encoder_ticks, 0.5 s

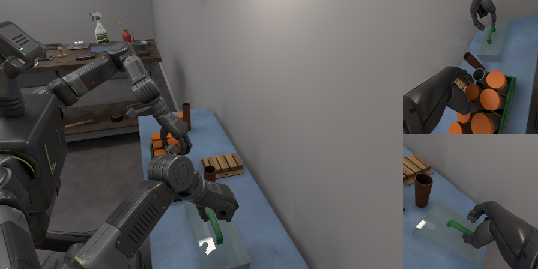R joints 102 67 -80 111 -110 74 -136, 530 -306 137, 0 0 -100, 100 3 0, 34, tips 15 22 124, 24 71 125, 6 71 125, -10 40 66, -21 39 60. L joints 120 26 -100 109 82 -57 50, 472 -26 146, -2 1 -100, -76 65 2, 47, tips 15 -15 125, 24 -78 125, 7 -78 125, -10 -40 63, -22 -39 58. Torso joints 191. Base. Camera 398 -667 659, 21 79 -57, 97 -26 0
3204,2810,1133,3312,798,2888,499,34,15,22,124,24,71,125,6,71,125,-10,40,66,-21,39,60,3416,2340,912,3291,2977,1395,2612,47,15,-15,125,24,-78,125,7,-78,125,-10,-40,63,-22,-39,58,191,0,0,2048

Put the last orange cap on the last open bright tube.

3202,2808,1131,3311,795,2886,501,34,15,22,124,24,71,125,6,71,125,-10,40,67,-21,39,60,3449,2405,937,3283,3058,1369,2520,58,15,-10,125,23,-83,125,7,-84,125,-10,-40,66,-21,-39,59,192,0,0,2048
